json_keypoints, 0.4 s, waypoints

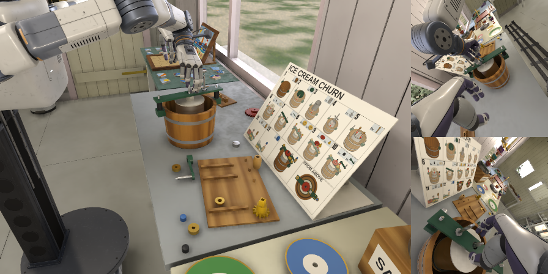R 546 15 974, -14 -9 -99, 28 -96 5, 44, tips 15 18 124, 23 76 126, 6 76 125, -10 40 66, -22 40 57. L 488 239 1012, 0 0 -100, -45 89 0, 35, tips 15 -22 125, 24 -72 126, 6 -71 125, -10 -40 66, -21 -39 60. Base. Camera 431 -895 1341, 15 83 -53, 98 -18 0
{"right": {"points": [563.0, 26.3, 1092.1, 537.0, 45.6, 972.2, 554.7, -15.6, 975.5], "thumb": [15.4, 17.5, 124.4], "index": [23.5, 76.2, 125.8], "middle": [6.4, 76.5, 125.2], "ring": [-9.7, 40.3, 65.8], "little": [-21.9, 39.6, 57.5]}, "left": {"points": [488.0, 239.2, 1131.6, 475.3, 263.2, 1011.5, 500.2, 214.4, 1011.6], "thumb": [15.0, -21.9, 124.8], "index": [24.0, -71.8, 125.7], "middle": [6.5, -71.4, 125.3], "ring": [-9.8, -40.2, 66.3], "little": [-21.4, -39.1, 59.7]}, "base": [0.0, 0.0, 0.000]}

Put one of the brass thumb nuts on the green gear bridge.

{"right": {"points": [543.2, 10.8, 1143.6, 533.1, 40.8, 1023.5, 553.7, -19.6, 1023.7], "thumb": [15.4, 17.0, 124.4], "index": [23.5, 76.7, 125.9], "middle": [6.3, 75.8, 125.1], "ring": [-9.8, 40.4, 65.4], "little": [-20.8, 39.2, 59.6]}, "left": {"points": [488.1, 239.3, 1131.7, 475.5, 263.3, 1011.7, 500.3, 214.7, 1011.8], "thumb": [15.1, -21.9, 124.8], "index": [24.0, -71.4, 125.7], "ring": [-9.8, -40.2, 66.4], "little": [-21.4, -38.7, 59.7]}}
